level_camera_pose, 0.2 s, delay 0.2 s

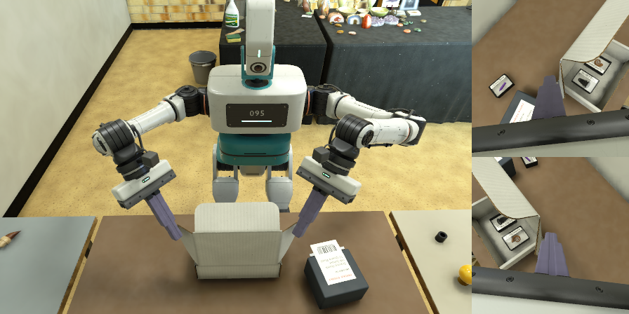R -151 617 397, 41 82 -39, -69 0 -73, 0. L 140 616 401, -41 82 -41, -70 0 71, 0. Base. Camera 827, -1 68 73, 100 1 0
R462654349541582461431500427000 L535654350459582459430500571000 B500500500

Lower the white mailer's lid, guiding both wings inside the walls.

R465658353541582461431500427000 L532657354460582459430501571000
